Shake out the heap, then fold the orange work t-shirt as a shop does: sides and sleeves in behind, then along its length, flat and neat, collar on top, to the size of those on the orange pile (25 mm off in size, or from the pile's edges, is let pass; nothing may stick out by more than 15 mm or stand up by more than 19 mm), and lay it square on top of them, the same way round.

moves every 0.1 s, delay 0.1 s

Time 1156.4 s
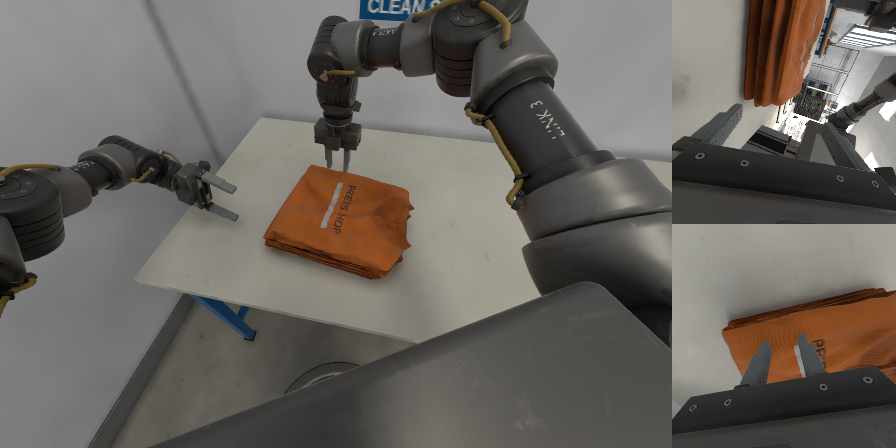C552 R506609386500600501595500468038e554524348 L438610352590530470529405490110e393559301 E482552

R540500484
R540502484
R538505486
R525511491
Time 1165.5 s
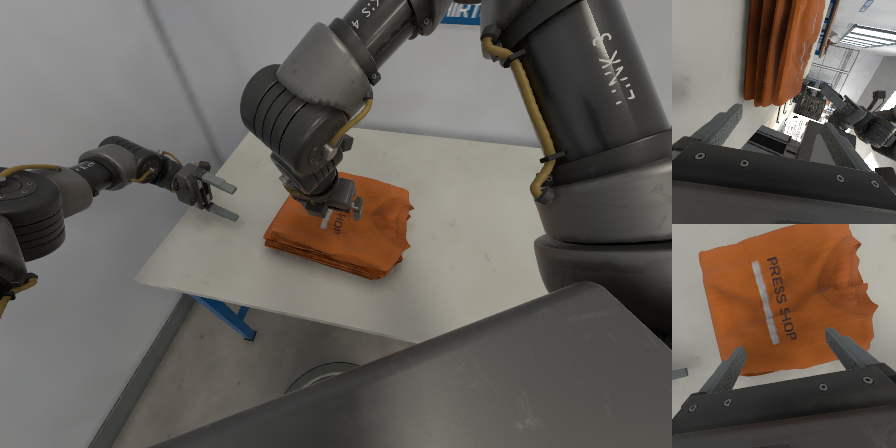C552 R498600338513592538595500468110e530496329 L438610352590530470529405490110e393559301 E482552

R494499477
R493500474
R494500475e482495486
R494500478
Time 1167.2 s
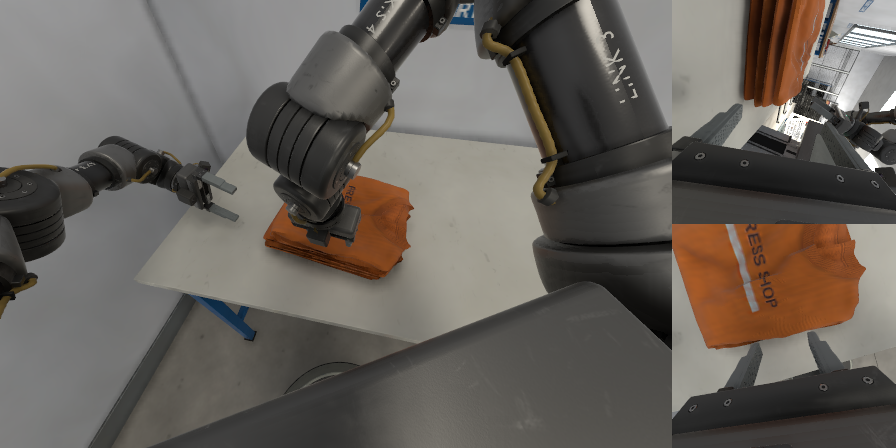C552 R501603322508597524595500468056e538498333 L438610352590530470529405490110e393559301 E482552

R523509501487500504475
R521509501488500504500
R518507500489500504490
R514506500492500503500
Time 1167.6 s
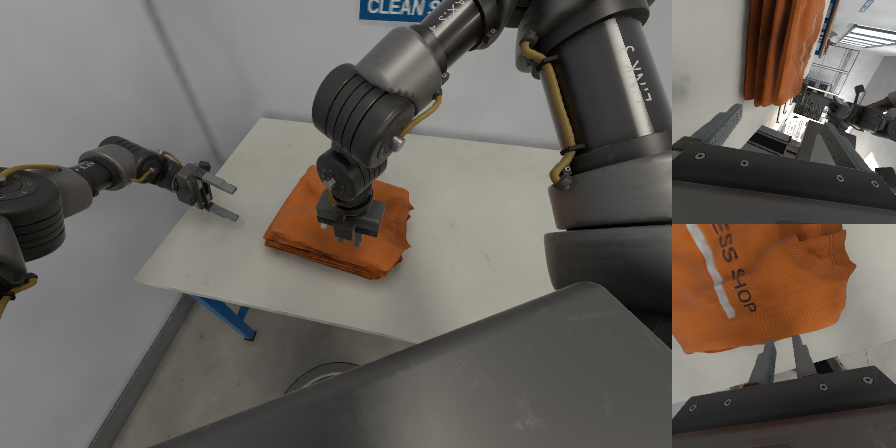C552 R510607322502600507595500468018e557505340 L438610352590530470529405490110e393559301 E482552

R509503500495500502500e520505503
R504502500497500500500
R501500500
hold
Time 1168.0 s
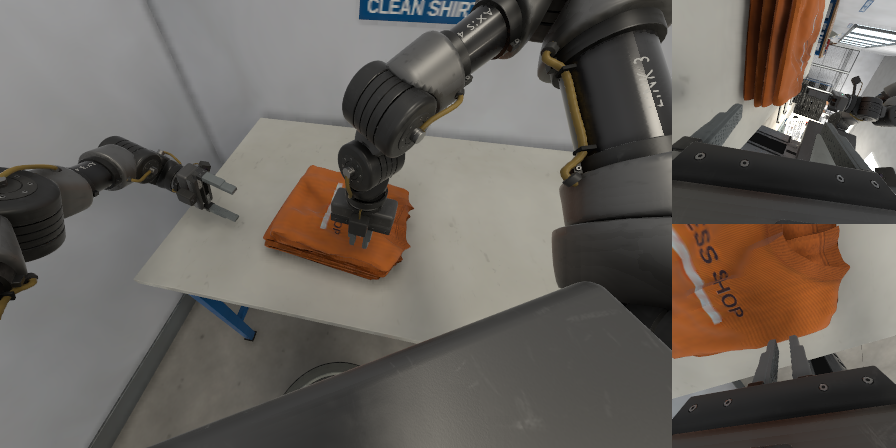C552 R513608323500600500595500468017e562507341 L438610352590530470529405490110e393559301 E482552

hold
R500505500
R500510501501500501500
R500516501
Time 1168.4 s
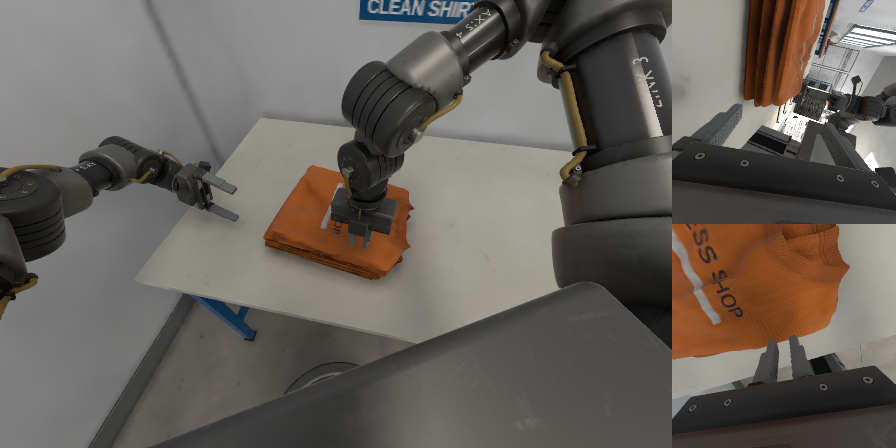C552 R513610323500600500595500468017e562509342 L438610352590530470529405490110e393559301 E482552

R500520500
R500520500
R501517500
R500512500
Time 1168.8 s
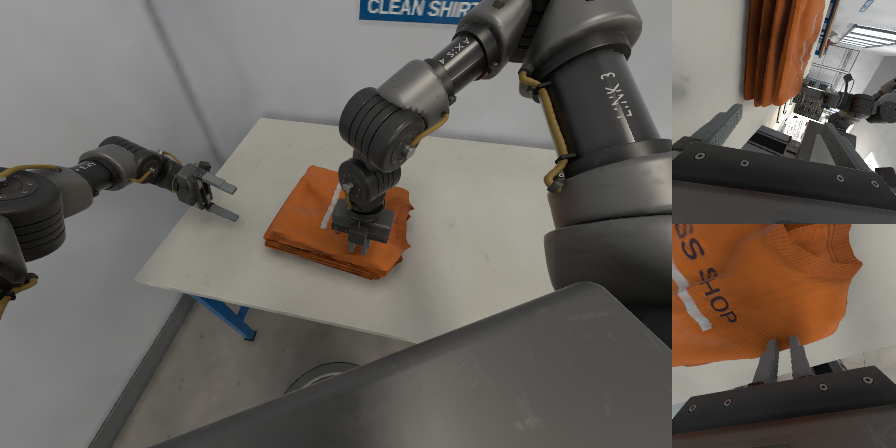C552 R513617323500600500595500468017e560515345 L438610352590530470529405490110e393559301 E482552

R500508499
R500504500
hold
hold
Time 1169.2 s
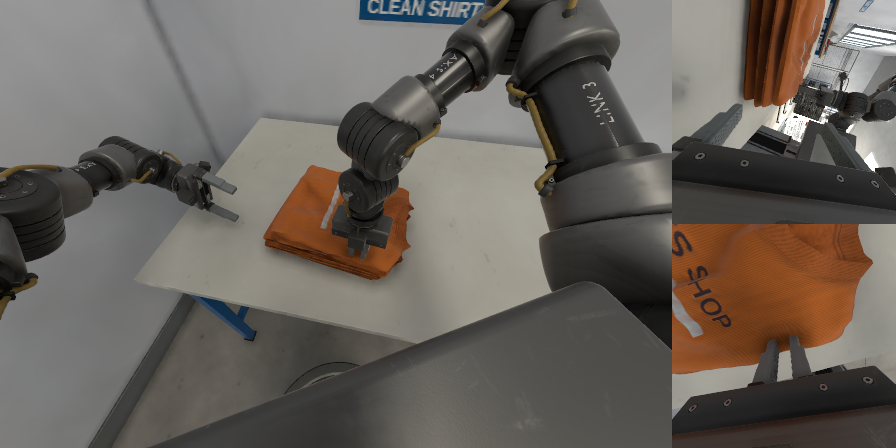C552 R513620323500600500595501468017e559517346 L438610352590530470529405490110e393559301 E482552

R500498499
R500491499
R499482501
R496477510
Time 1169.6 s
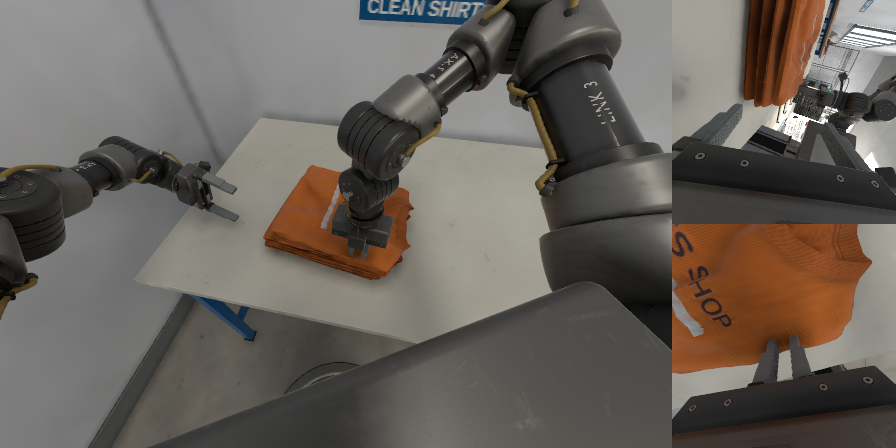C552 R513618323499600500595501468017e560514345 L438610352590530470529405490110e393559301 E482552

R492478519e507483492
R488484529e504490495
R484491536e498497498
R483497539e493502501
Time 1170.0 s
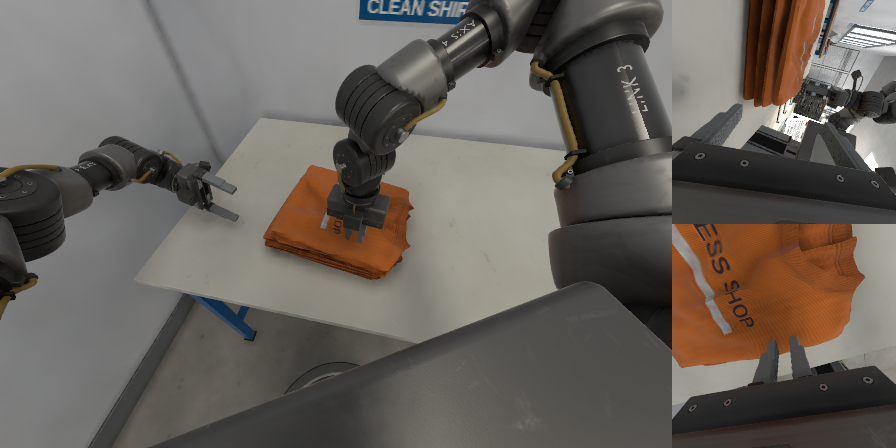C552 R509610332500600500595501468017e562510343 L438610352590530470529405490110e393559301 E482552

R483499538
R483500538
R483500539
R483500539
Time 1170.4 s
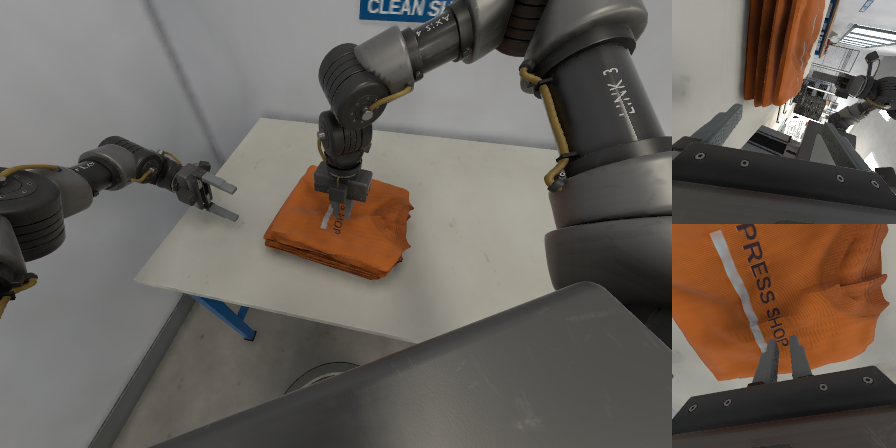C552 R502610348500600500595500468017e557512344 L438610352590530470529405490110e393559301 E482552

R483500538
R483500538
R482499539e474505499
R482500539e471506498
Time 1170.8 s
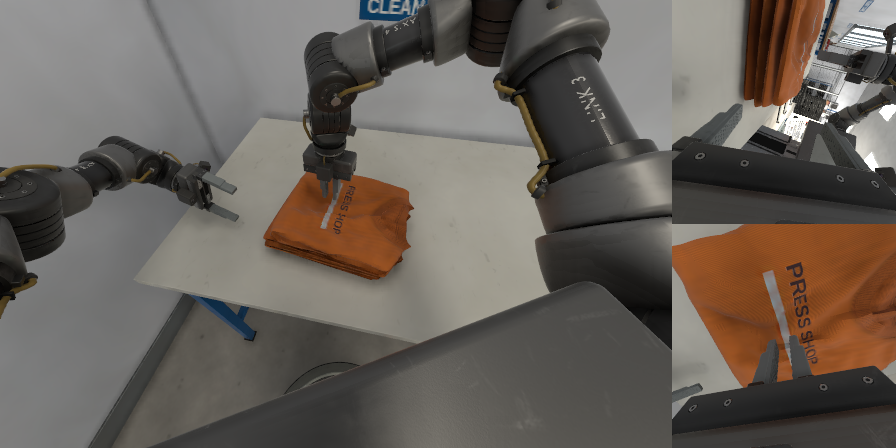C552 R495609364500600500595500468017e548515344 L438610352590530470529405490110e393559301 E482552

R483500539e469508497
R483502539e468515498
R484504537e467523500
R490513523
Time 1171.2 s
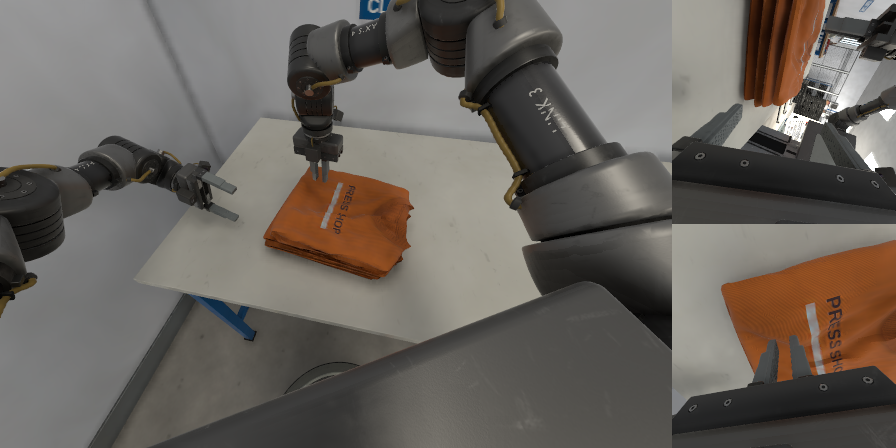C552 R488610380500600500595500468017e535521343 L438610352590530470529405490110e393559301 E482552

R496521509
R500523500
R500519499
R500514499
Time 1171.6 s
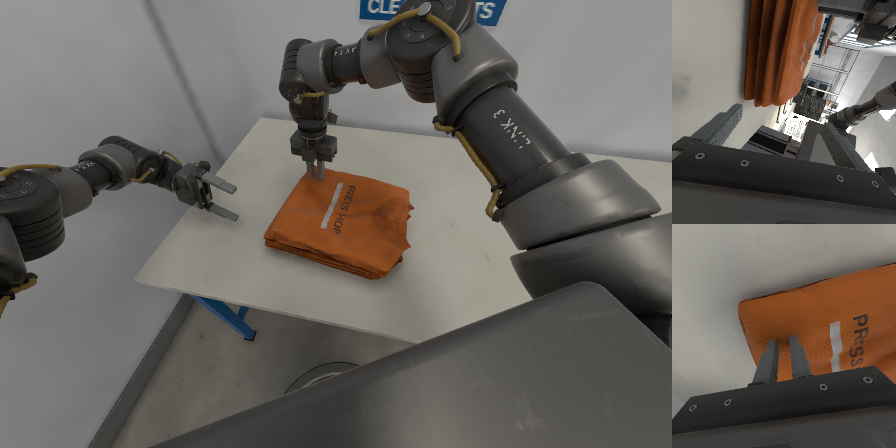C552 R486617384500600500595500468017e532528345 L438610352590530470529405490110e393559301 E482552

R500509500
R500505500
hold
hold
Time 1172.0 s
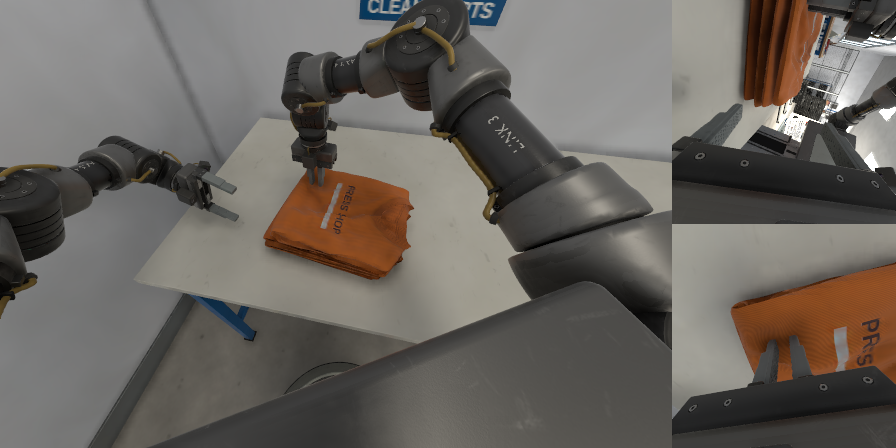C552 R486621384500600501595501468017e532529345 L438610352590530470529405490110e393559301 E482552

R500499499
R500490500
R500480500
R500474500
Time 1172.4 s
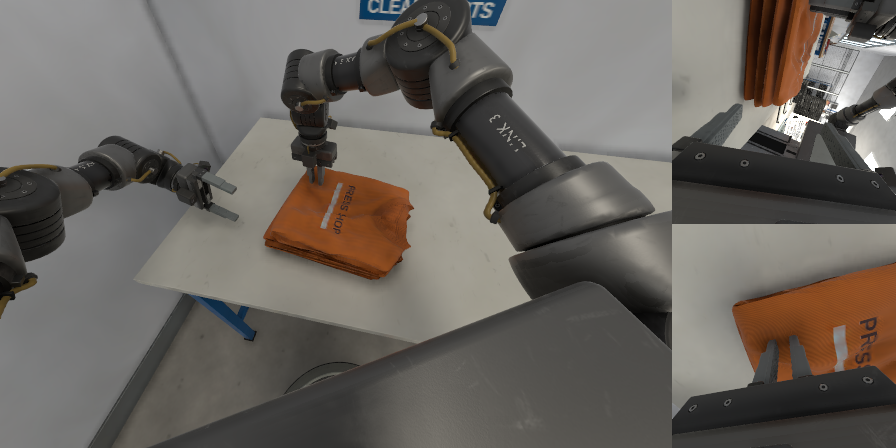C552 R486617384500600500595501468017e533527345 L438610352590530470529405491110e393559301 E482552

R500475499
R500481499
R500487500
R500494500
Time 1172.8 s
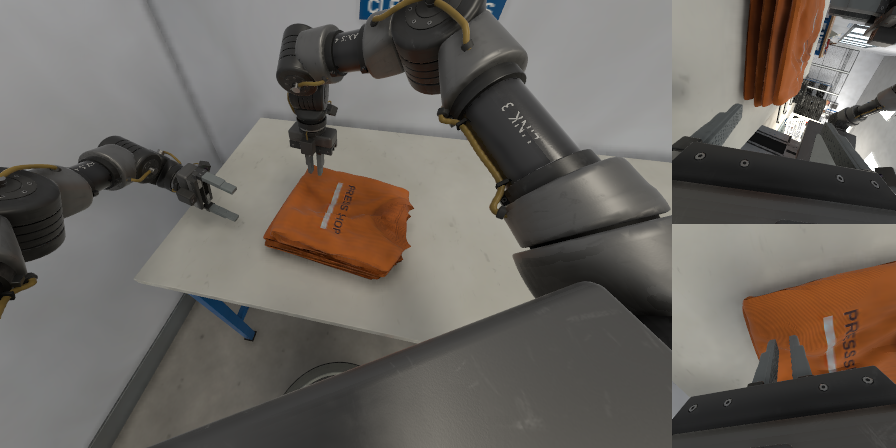C552 R486609384499600501595501468017e533522343 L438610352590530470529405490110e393559301 E482552

hold
hold
hold
R502498498501500499506
R504497495503500499519
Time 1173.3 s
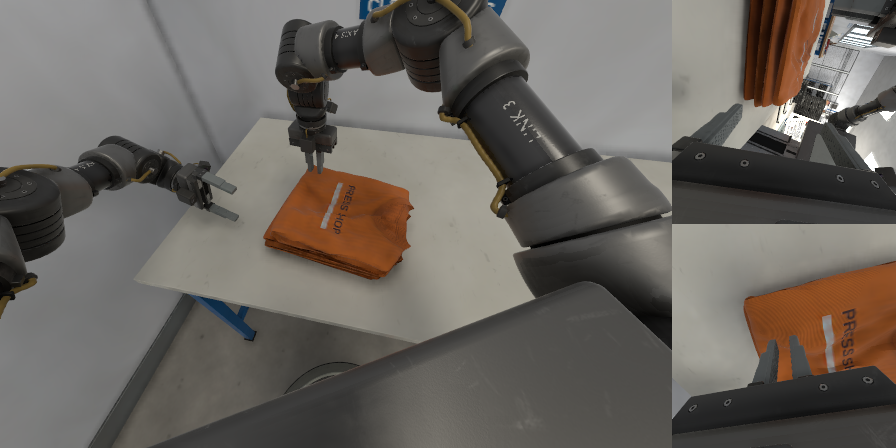C552 R486608383500600501595500468017e533521343 L438610352590530470529405490110e393559301 E482552

R507495491505500498500
R510494487507500498525
R511493484509500497500
R512492483510500497522
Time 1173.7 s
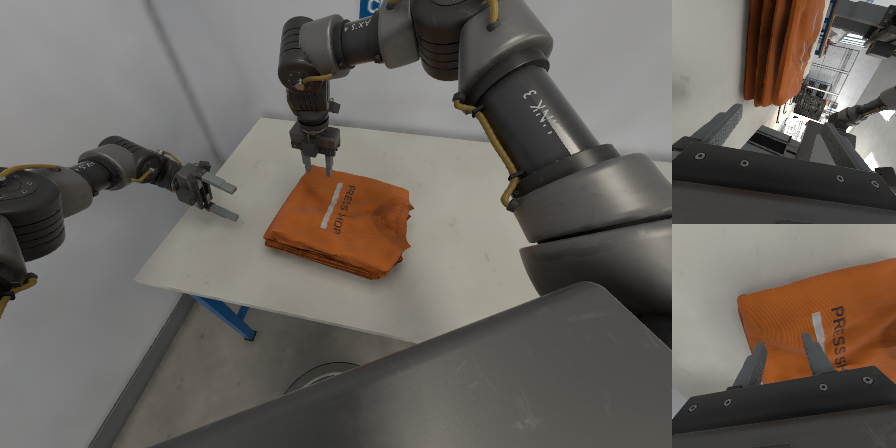C552 R490606379503599511595501468055e539516343 L438610352590530470529405490110e393559301 E482552

R512492482510500496500
R513491482510500496522e507481493
R513492482510500496500e504482492
R513491482510500496518e502484493
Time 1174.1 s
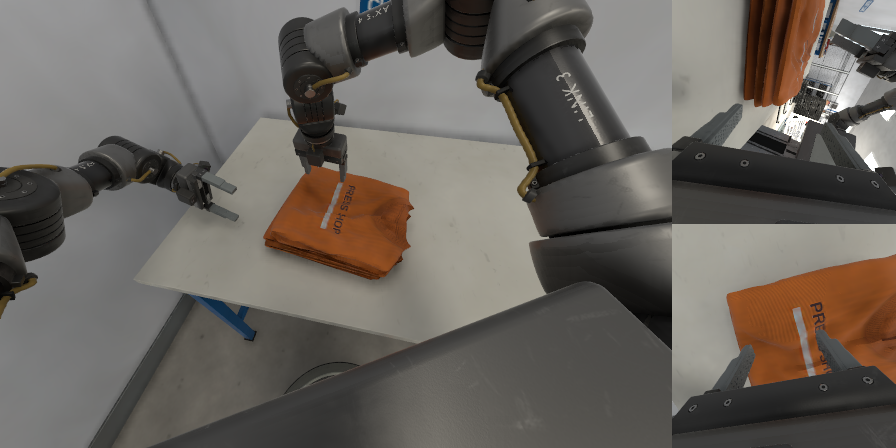C552 R495603371508596525595501468091e543509341 L438610352590530470529405490110e393559301 E482552

R512492484509500496500
R510493486508500497506
R507495489506500498500
R505496492504500498500
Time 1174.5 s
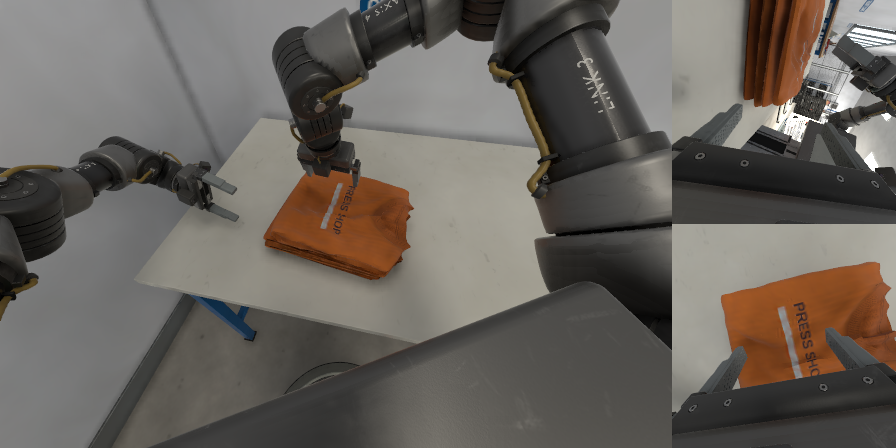C552 R499600365512592537595501468110e543505339 L438610352590530470529405490110e393559301 E482552

R503498496
hold
hold
R500500496
R501500492
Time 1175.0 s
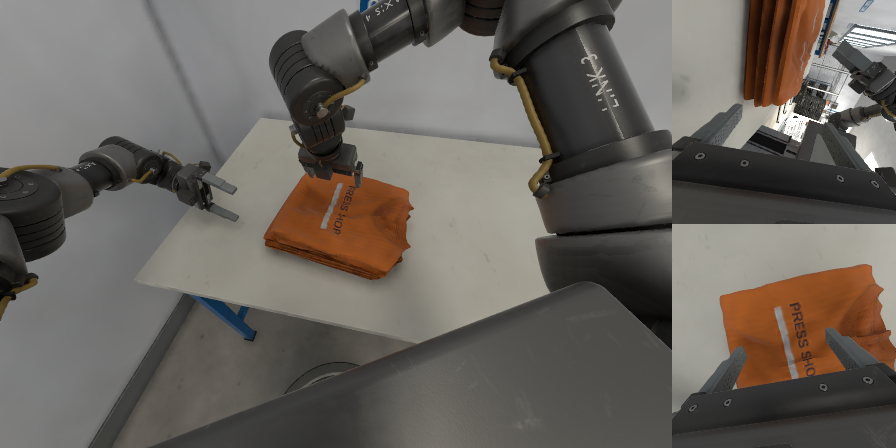C552 R500600364513592538595500468110e543504338 L438610352590530470529405490110e393559301 E482552

R501500487
R502500483e494491492
R502500479e491485488
R502500476e491487489
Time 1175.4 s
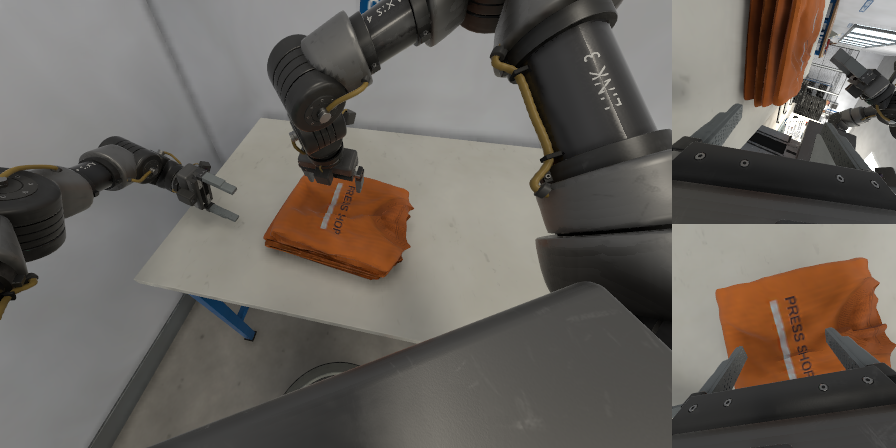C552 R500600359513592538595500468110e541501335 L438610352590530470529405490110e393559301 E482552

R502500474500500500500
R502500475
R502500477
R502500480
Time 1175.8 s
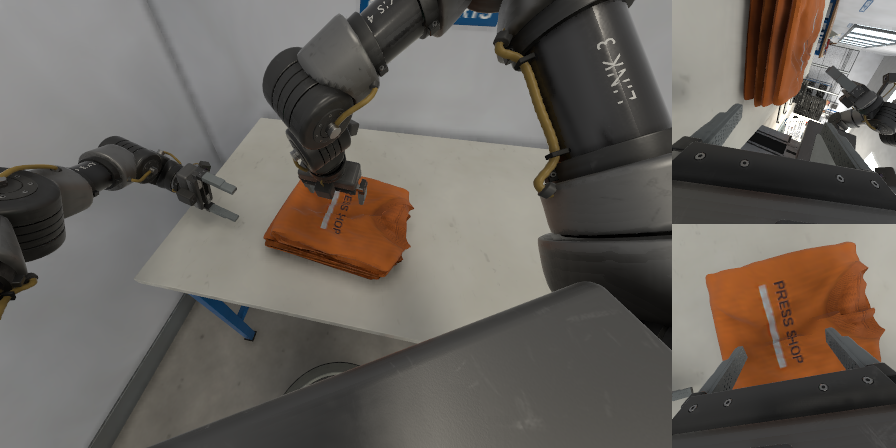C552 R501600348513591539595500468110e538498333 L438610352590530470529405490110e393559301 E482552

R501500485
R501500489
R501501494500501500500
hold
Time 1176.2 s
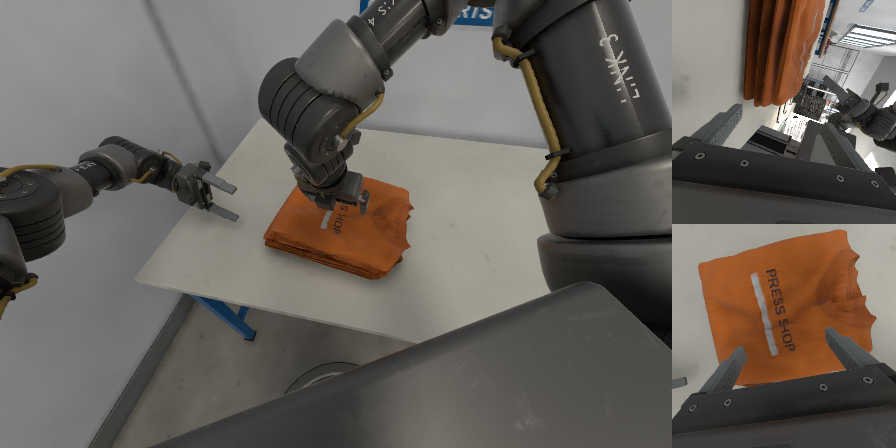C552 R502600343513591538595500468110e536497332 L438610352590530470529405490110e393559301 E482552

R500500500
hold
hold
R500500496
R500500491
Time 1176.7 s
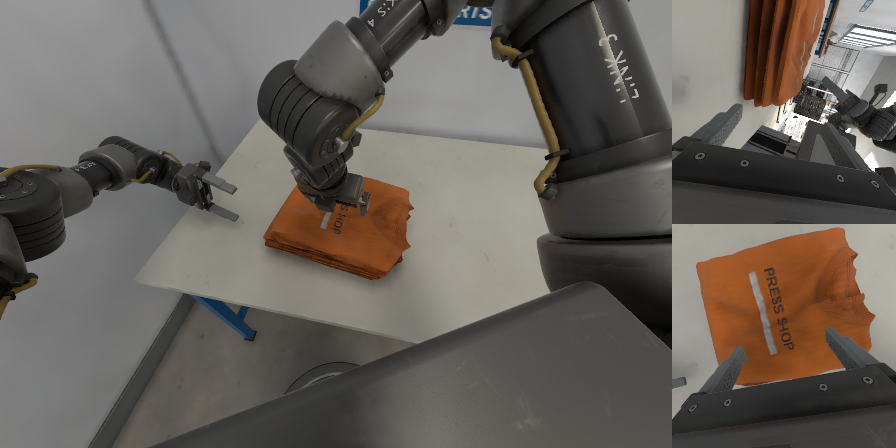C552 R502600342513591538594500467110e536497332 L438610352590530470529405490110e393559301 E482552

R501500485
R501499481
R501499477500499500500
R502500474
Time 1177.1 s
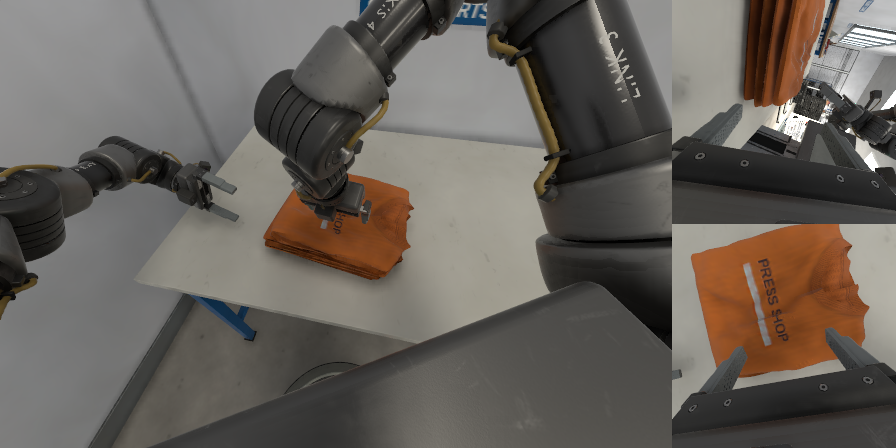C552 R502600335513591539595500468110e533496329 L438610352590530470529405490110e393559301 E482552

R502500472e484493487
R501500473e484492486
R500500475
R501500478
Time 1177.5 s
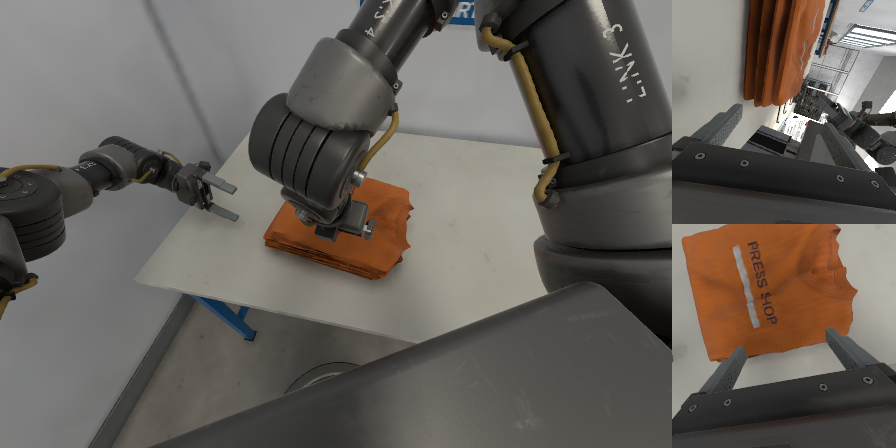C552 R503600324513591539595500468110e527493324 L438610352590530470529405490110e393559301 E482552

R502500483
R501500488
R500500494
hold
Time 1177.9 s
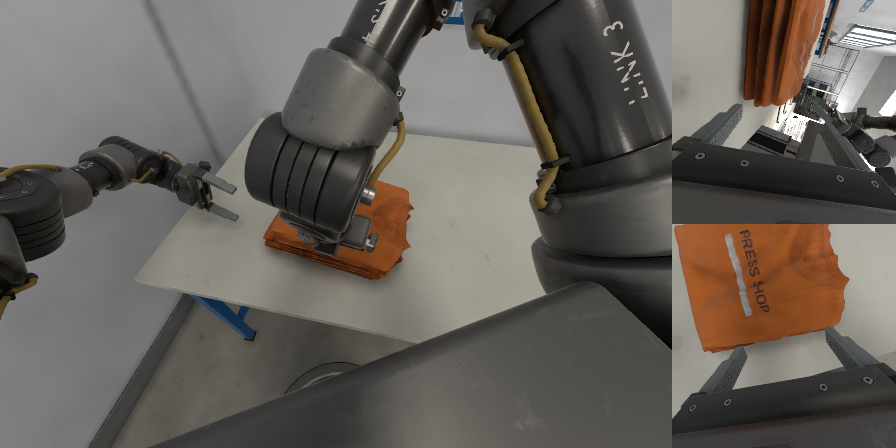C552 R503600319513591539595500468110e523492322 L438610352590530470529405490110e393559301 E482552

hold
R502498506 L500499500
R504497512499500500500 L499498499
R506495521 L499496499
